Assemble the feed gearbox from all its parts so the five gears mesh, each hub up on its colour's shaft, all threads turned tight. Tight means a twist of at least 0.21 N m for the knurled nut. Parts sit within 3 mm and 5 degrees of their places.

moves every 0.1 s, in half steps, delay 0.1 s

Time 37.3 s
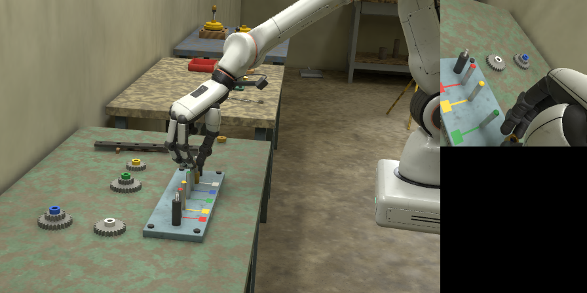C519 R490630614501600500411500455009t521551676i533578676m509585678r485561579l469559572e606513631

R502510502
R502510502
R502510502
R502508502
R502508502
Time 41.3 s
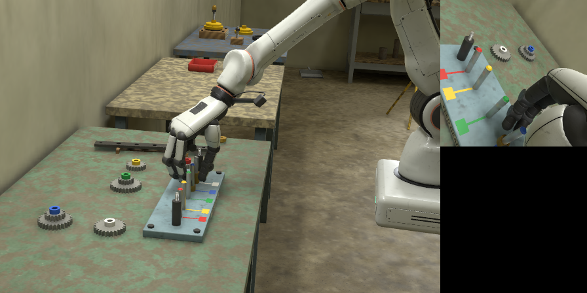C519 R490639616500600500411500455026t521543676i533589678m509592678r485558585l468558576e601515632

R497436544i500502500r501498505l501499504
R497452542r501497505l500501504
R498480532r500499506l500500503
R498500520r500500503
R502508508
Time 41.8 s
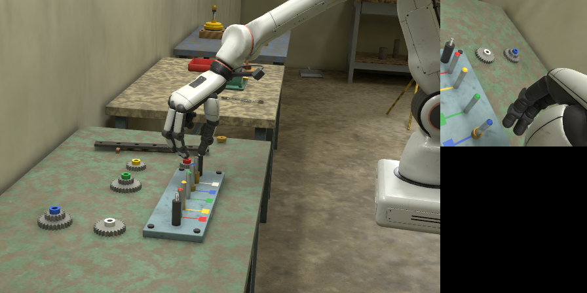C519 R489627626500600500411500455029t521541676i533592678m509592678r486556592l469557583e606513634

Rl501499501
Rr500501501
hold
Ri500501500
Rt500494502i500509503m500495496
Rt500477504i497527504m498479480
Rt500458502i494538502m499470455
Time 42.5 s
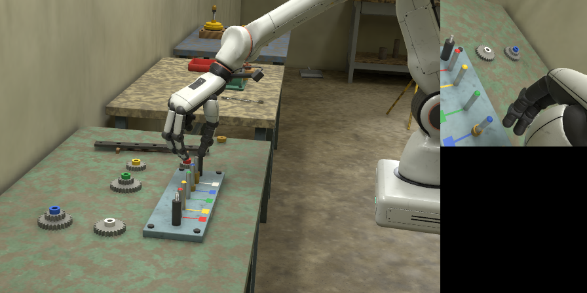C519 R489628627501600500411500455031t521540676i533594678m509591677r486557594l470556584e605513634

Rt501454498i492541497m500476438
Ri493528495m502490455
Rt500481496i493518495m501499478
Ri496508498m501500493
Rm500501494
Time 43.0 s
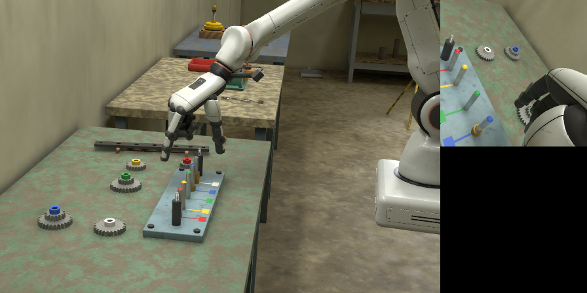C519 R489628627501600500411500455093t522488676i524644677m509560612r486557594l470556584e605513634

hold
hold
hold
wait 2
R502484506498500506500t500505501i499489502
R504472514496502510500t500510502i499483502
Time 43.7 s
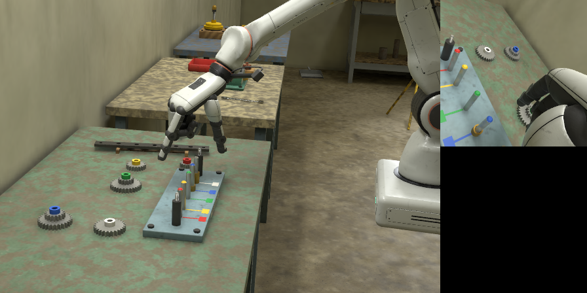C519 R489628627501600500411500455099t521484675i522648676m509561606r486557594l470556584e605513634

R506472522492502516500t500513501i500484501
R506484526490502522500t500513500i500489500
R504494530488502524500t500510500i500490500
R506498530488502524500t500511500i500488500
R504500530488502524500t500512500i500489500
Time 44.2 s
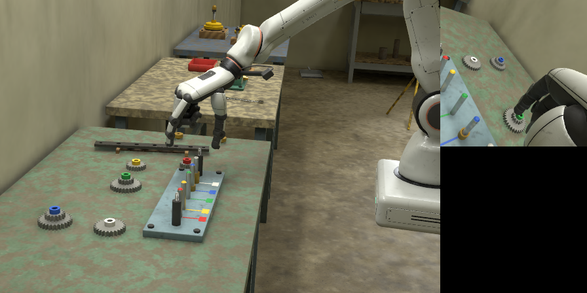C519 R488623632484598492412482457071t521501677i521627678m509561606r486557594l470556584e611511636

R506500530488504524500t500511500i500489497
R504504532488504526500t500510500i500488489
R503508536486502528500t500509498i501488482
R503512546484502530500t500510493i502490482
R501516556482504530500t500510485i501497491
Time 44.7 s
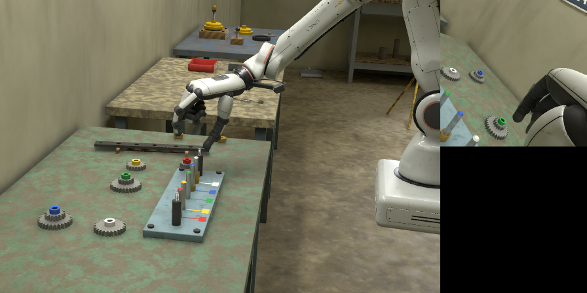C519 R488623639461590482418457462045t521517677i521605667m509561606r486557594l470556584e611512641

R495528574486506518500t501509484i501497496
R491538584490506500500t500504490
R489536570496504482500t501505491
R489532550504504470500t500501500m500500499r500500499
R490526534510504466500t501505498i501496498m500500496r500500497l500500498
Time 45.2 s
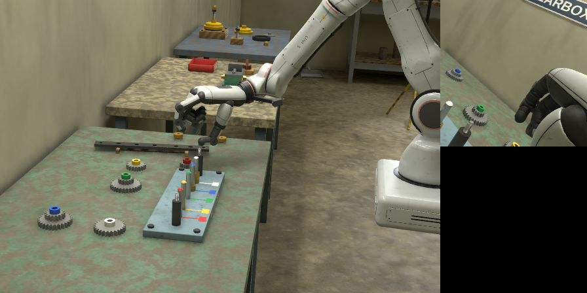C519 R485630657453584474421446471029t522530659i523600657m509561606r486557594l470556584e601518652

R492524526513504464500t501502498i500500499m500501500r499500500l501500500
R492524522512504466500t500502499i500498499m500501500r499500500
R492526520512504468500t500500497i499502501m500500502r500500502l500500501
R492532518512504470500
R492538514512504472500
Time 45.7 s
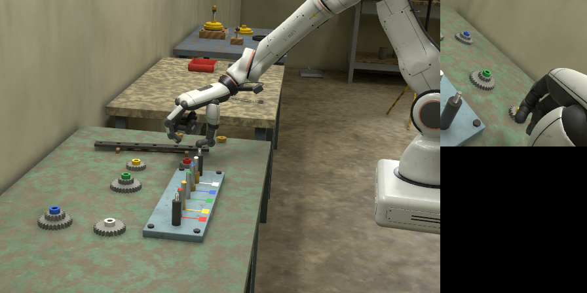C519 R484639666482597483407478470025t523533656i524598656m509562605r486557593l470556584e596521653

R496538510510504480500i500501500
R498536504506504488500
R500522502
R502506500502500500500
hold
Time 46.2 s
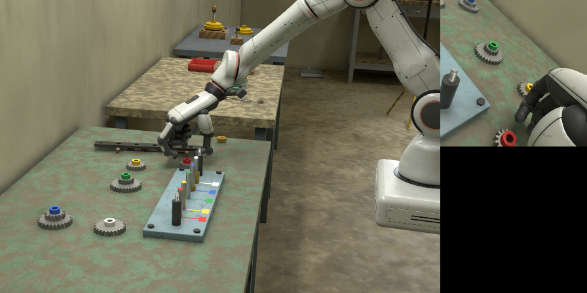C519 R484649669499600490404496472026t523534654i523600656m509562605r486557594l470556584e590525653

hold
R502500498500496500500
R504502496500490500500
R504506496500488500500
R502510496498490502500
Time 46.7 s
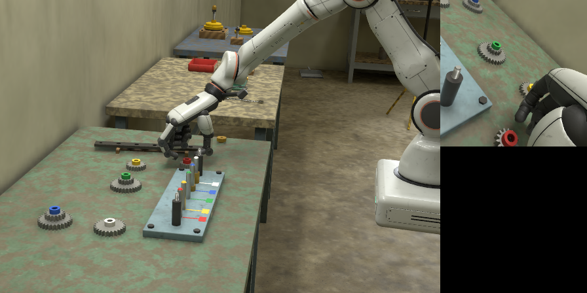C519 R484650668499600491405496468026t523534654i523600656m509562605r486557594l470556584e589526654

R502518498
R502522500500500500500
R502520500
R502514500
hold
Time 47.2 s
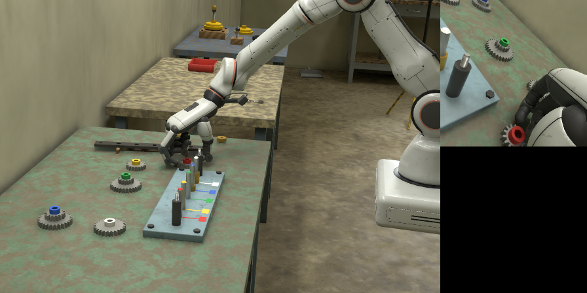C519 R484655668499600490407496464026t523534654i523600656m509562605r486557594l470556584e587528655

R502504500
Rt500499501
Rt500499502
Rt500503501i500497500
Rt501509501i501492500
R504502498t501513501i502488500
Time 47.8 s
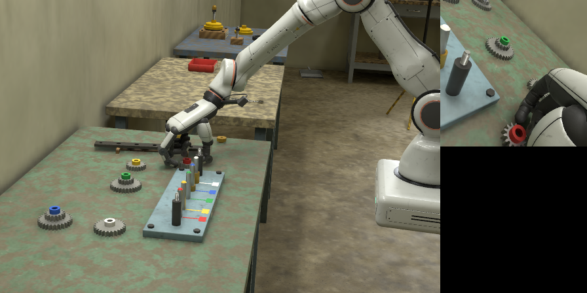C519 R484655668499600491407496464025t524534654i524599656m509562605r486557594l470556584e586528655

Rt500502501i500496500
Rt500501499i500498498m500500499r500500498l501500499
Rt501507496i502492494m500500496r500500496l501500496
Rt502514495i503486493m500500495r500500496
Rm500500495r500500496l501501496
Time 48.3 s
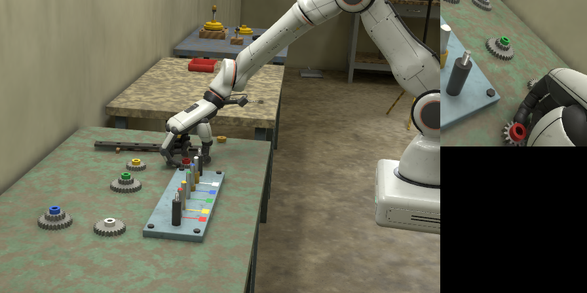C519 R484655668499600491407496464017t524539653i524594656m509562604r486557592l470556583e586528655

R502498498t502516495i502485495m500500495r500500496l501501496
R502482498m500500496r500500496
R502460494500498500500t502517494i502484494m500500496r500501496l500501497
R500432482500496500500t502515495i502486495m500500496r499501496l500501497
R501416464500494500500t502513495i502488495m500500496r499501496l500501497
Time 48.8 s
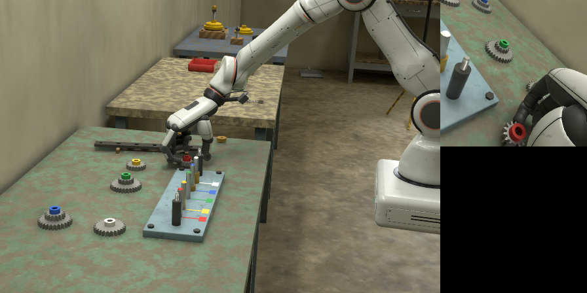C519 R484651667499600490407496464016t524539654i524593656m509562596r487557586l470557577e588527654

R501418444500494500500t502515494i503486494m500500496r499501496l500501497
R501428428500492500500t502517493i503485493m500501496l500501497
R501444416498492500500r500502498
R501452408498492500500m500502498r500502498l500501499
R501464404500490500500
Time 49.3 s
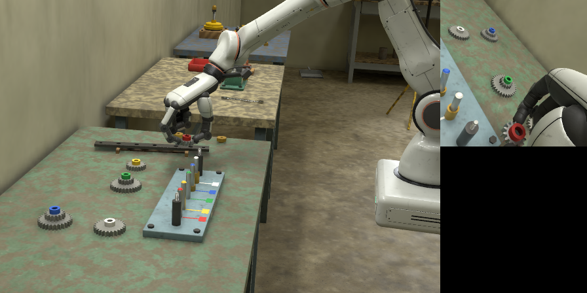C519 R484632651499600491409495458017t524540654i525593656m509563590r486558581l469559573e597519645

R501470402498490500500r499502499
R501478402498490500500
R501482402498490500500
R501490400498490500500
R499492398498490500500
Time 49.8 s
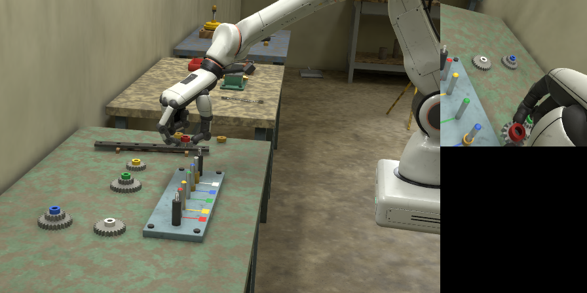C519 R484625625500600491414496450017t524540654i525593656m509564589r485561580l469560572e600516636

R501496400498492500500
R501498400498492500500
R501504400498490502500
R501508404498492502500
R503514408498492500500
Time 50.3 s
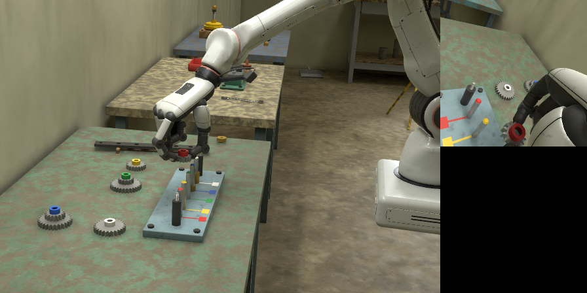C519 R483625597502600491418496442017t524540654i525593656m509564589r485561580l469560572e599516629

R501516414498494502500
R501518438498496502500
R503518462498496502500
R502510486
R502502498
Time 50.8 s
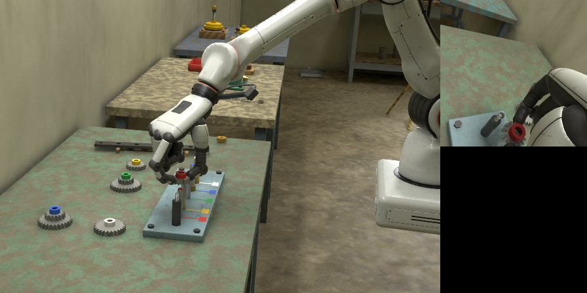C519 R483631577502600491422496438017t524540654i525593656m509564589r485561580l469560572e594519622

hold
hold
hold
R502498502
R502502504500500498500
R502506506
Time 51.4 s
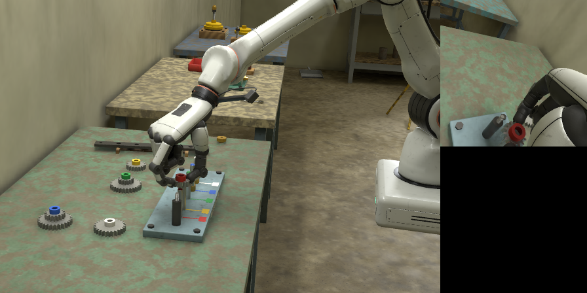C519 R483631576502600490422495438017t524540654i525593656m509564589r485561580l469560572e594519622

R502508504
R502508502
R502508502
R502508502
R502508502
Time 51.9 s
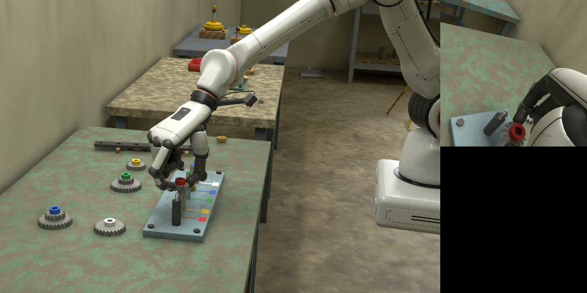C519 R483634577503600490422496438017t524540654i525593656m509564589r485561580l469560572e592520622

R502512502
R502512502
R502508502500500500500
R502506502
R502508502
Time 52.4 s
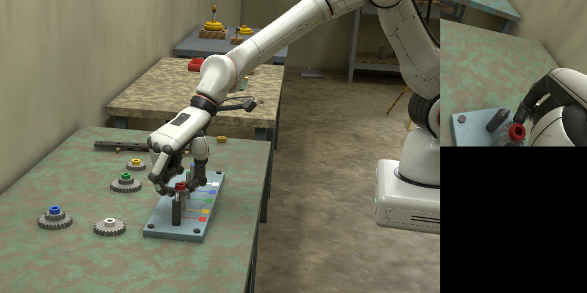C519 R483637577503600490422496438017t524539654i525593656m509564589r485561580l469560572e591521622

R502510502t502517493i502485494
R502510502
R502510502
R502510502
R502510502
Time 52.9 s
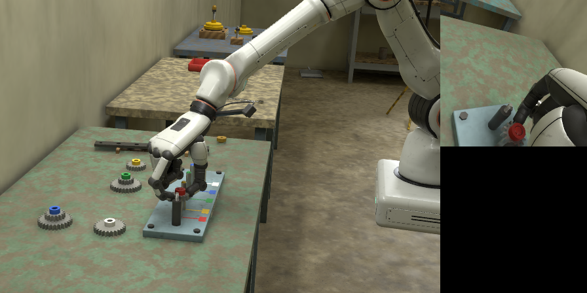C519 R483640577503600491422496438018t525540654i524593656m509564589r485561580l469560572e590522622

R502508502500500500500
R502508502
R502508502
R502508502
R502508502
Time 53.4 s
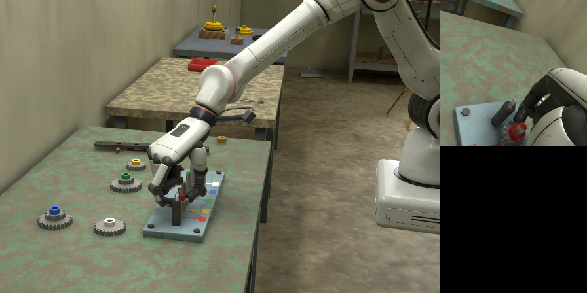C519 R483643577503600491422497438017t525540654i524593656m509564589r485561580l469560572e588523621

R502508502
R502510502
R502510502
R502510502
R502508502
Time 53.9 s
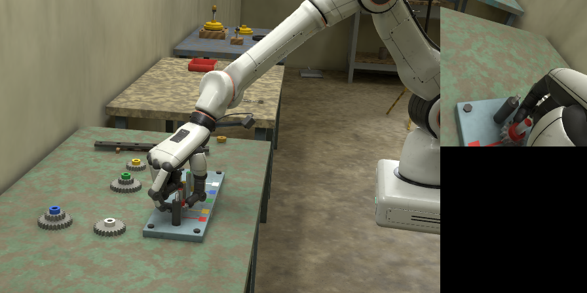C519 R483647577503600491422497438017t525540654i524593656m509564589r485561580l469560572e587524621

R502508502
R502508502
R502508502
R502510502
R502510502
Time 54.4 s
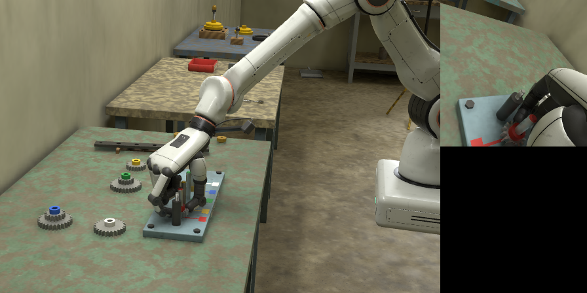C519 R483649577503600491422497438017t525540654i524593656m509564589r485561580l469560572e586525621

hold
hold
Rt500510497i501491497
Rt500501500i500499500
R502498502t500499500i500501500
R502496502t500498500i500502500
